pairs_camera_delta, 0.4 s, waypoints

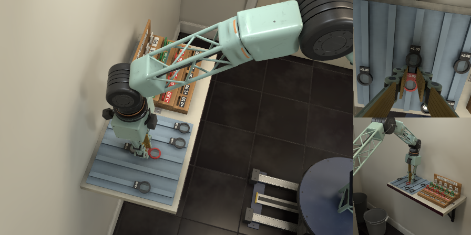R -103 98 1229, 7 52 85, 25 -84 49, 22. Base. Camera 1146, 6 -48 -87

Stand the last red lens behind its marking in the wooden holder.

position x=+61 y=-113 z=-8 rotation rx=+4.3 ry=-22.7 rz=+9.7 grip=-10 | base forward=+0 left=+0 turn_left=+0.0
